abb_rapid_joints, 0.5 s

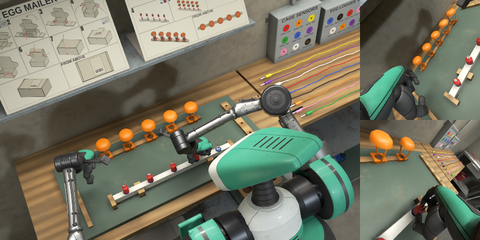R joints 143 1 -114 93 104 -98 143, 498 16 67, 0 2 -100, 45 -89 -2, 8, tips 17 31 107, 18 62 108, 7 45 63, -10 43 56, -22 42 51. L joints 153 83 -110 99 104 -76 -8, 534 389 181, 0 1 -100, -90 44 0, 17, tips 17 -25 106, 17 -70 108, 6 -44 74, -10 -40 66, -21 -39 59. Torso joints 111. Base. Camera -423 447 1306, 65 -27 -71, -46 -88 -9
T_ROB_R: MoveAbsJ [143.0,1.0,-114.3,93.2,103.8,-97.7,143.5], vmax, fine, tool0;
T_ROB_R: g_MoveTo 7.8;
T_ROB_R: Set_thumb [17.4,30.8,106.6];
T_ROB_R: Set_index [17.7,62.5,108.4];
T_ROB_R: Set_middle [6.6,44.8,62.6];
T_ROB_R: Set_ring [-10.0,43.3,55.6];
T_ROB_R: Set_little [-21.8,41.8,50.7];
T_ROB_L: MoveAbsJ [152.6,83.1,-110.1,99.3,104.4,-76.3,-8.4], vmax, fine, tool0;
T_ROB_L: g_MoveTo 16.9;
T_ROB_L: Set_thumb [16.7,-24.8,106.3];
T_ROB_L: Set_index [16.9,-69.7,107.7];
T_ROB_L: Set_middle [6.3,-43.7,73.8];
T_ROB_L: Set_ring [-9.8,-40.3,65.9];
T_ROB_L: Set_little [-21.4,-39.3,59.3];
Set_torso [111.1];
Set_base [0.0,0.0,0.0];

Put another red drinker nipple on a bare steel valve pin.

T_ROB_R: MoveAbsJ [131.4,-4.3,-109.7,71.7,115.0,-114.8,172.2], vmax, fine, tool0;
T_ROB_R: g_MoveTo 0.0;
T_ROB_R: Set_thumb [19.7,41.4,101.5];
T_ROB_R: Set_index [20.2,50.2,101.6];
T_ROB_R: Set_middle [6.6,44.3,63.0];
T_ROB_R: Set_ring [-10.3,42.6,55.7];
T_ROB_R: Set_little [-21.3,41.4,51.1];
T_ROB_L: MoveAbsJ [152.6,83.0,-110.1,99.2,104.5,-76.3,-8.4], vmax, fine, tool0;
T_ROB_L: Set_thumb [17.0,-24.7,106.3];
T_ROB_L: Set_index [17.0,-70.0,107.6];
T_ROB_L: Set_middle [6.4,-43.7,73.9];
T_ROB_L: Set_ring [-9.8,-40.6,65.2];
T_ROB_L: Set_little [-21.0,-39.1,59.3];
Set_base [0.0,-0.1,0.0];
